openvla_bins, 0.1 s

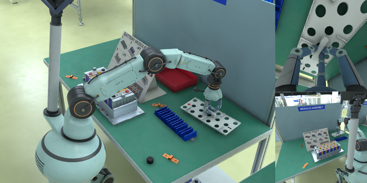R 389 102 1808, 1 83 56, 77 -37 53, 8, tips 0 -19 146, 7 5 144, -6 6 144. Base. Camera 1153, 0 -83 -56

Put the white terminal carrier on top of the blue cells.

112 121 122 129 128 128 0 128 128 128 128 128 128 128 128 128 128 128 128
